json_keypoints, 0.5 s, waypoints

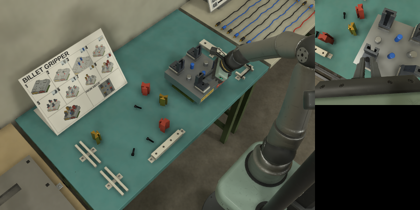R 456 -116 163, 47 27 -84, 50 -86 0, 12. Base. Camera -17 663 1251, 40 -40 -82, -71 -71 0
{"arm": {"points": [399.7, -148.1, 264.4, 447.8, -101.8, 163.4, 463.9, -129.5, 163.5]}, "base": [0.0, 0.0, 0.000]}

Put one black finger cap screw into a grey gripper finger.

{"arm": {"points": [399.8, -148.4, 252.4, 451.6, -106.8, 152.0, 461.7, -124.1, 152.0]}}
